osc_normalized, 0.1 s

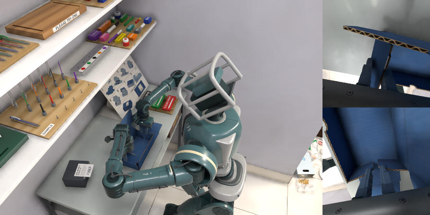R 427 -106 820, 1 1 -100, 100 1 1, 17. L 428 117 853, -1 2 -100, 0 -100 -2, 17. Base. Camera -54 819 1984, 27 -68 -68, -93 -36 -1

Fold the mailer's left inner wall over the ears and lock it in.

[0.000, 0.000, 0.000, 0.000, 0.000, 0.000, 0.65, 0.000, 0.000, 0.000, 0.000, 0.000, 0.000, 0.68, 0.000, 0.000, 0.000]
